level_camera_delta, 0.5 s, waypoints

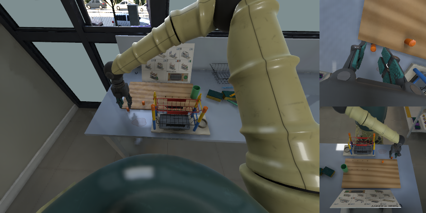R -218 505 454, 0 100 -1, 100 0 -5, 44. Camera 576, 0 76 65, 100 0 0

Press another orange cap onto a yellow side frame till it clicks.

R501510501500500500500
